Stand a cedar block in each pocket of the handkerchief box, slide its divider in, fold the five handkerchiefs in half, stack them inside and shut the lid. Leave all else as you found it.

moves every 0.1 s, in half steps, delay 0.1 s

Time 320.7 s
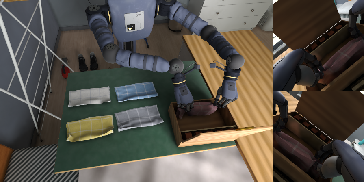C554 R565673351516599494530489405000t517543622i524558625m506556624r490543556l478542551e471629399 L605673356486599490505511599000t516457623i523445624m505446624r490457556l478458551e610642463

R502518477494500498500 L504518478
R502518477494500498500 L502516477496498501500
R502516477494500498500 L500516477494500500500
R502518477 L504518478494500500500
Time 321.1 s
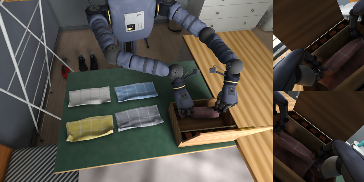C554 R566677346517598490529485406000t517543622i524558625m506556624r490543556l478542551e473631400 L606676351486598486504514599000t516457623i523445624m505446624r490457556l478458551e607643460

R503518480496500499500 L504518478494500500500
R503520480494500498500 L504518478
R501518479494500498500 L501520479496500501500
R501518479494500498500 L503518480494500500500
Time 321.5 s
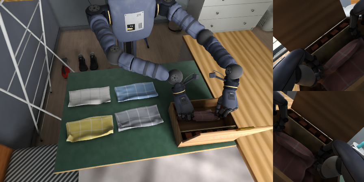C554 R566681341518597487529482406000t517543622i524558625m506556624r490543556l478542551e475633401 L607680346486598483505518598000t516457623i523445624m505446624r490457556l478458551e604645456

R502518482 L502518484
R502518484496500499500 L502516484496500501500
R502518484494500498500 L502518484496500501500
R500518483 L503518484496498499500
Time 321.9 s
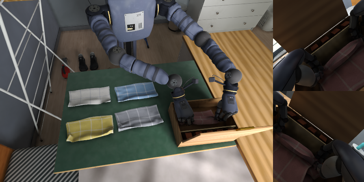C554 R567685337519597484529479407000t517543622i524558625m506556624r490543556l478542551e477635402 L607684342486597479505521598000t516457623i523445624m505446624r490457556l478458551e600646453

R501516485496500499500 L501516485496500499500
R502514488 L502514488496500499500
R501512492498502499500t500509497i499492498m500494498 L501512490
Rt499503499i499495499m500497499
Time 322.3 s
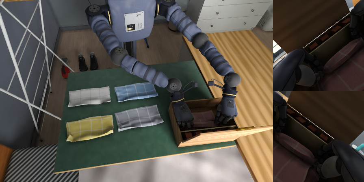C554 R567688334520596482529476407000t517543622i524558625m506556624r490543556l478542551e479638404 L608688339486596477505524597000t516457623i523445624m505446624r490457556l478458551e596646450

Rt499501500i499496499m500498499
Rt499503500i499496499m499497499 Lt501491497i500505499m500503499
Lt500494498i500503499m500501499
R501500498 Lt500496499m501501500
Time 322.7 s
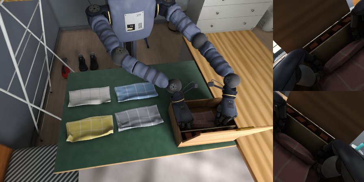C554 R567689334520596481528476407000t516542623i523557625m506555624r490543556l478542551e480638404 L608688339486596477505524597000t516457623i523445625m506446624r490457556l478458551e595646449

Ri500496499m500497499
R500500500t500504498 L500500500499500502500m500501500
Rt500500499i500500499m500501499r500499502l500499501 Lt500501500i500499500m500498500r500501502l500501501
Rt500492501i500505500m500507500r500498507l501499503 Lt499509501i500494501m500493501r500502506l501502505
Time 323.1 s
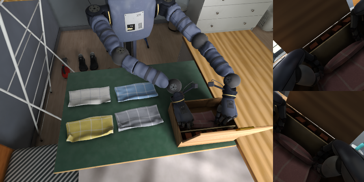C554 R567689334520596481528476407000t515541623i524556625m506555625r490543556l478542551e480638405 L608688339486596477505524597000t516458623i523445624m506445624r490457556l478458551e595646449

Rt500488502i500509501m500510501l501498507 Lt499514501i500491501m500490501r500501506
Rt500488501i500508501r500499504 Li500492501r500501504
Rr500500502 Lr500500502l500501503
Rm500502500r500500502l500500504 Lm500497500r500500502l500501504
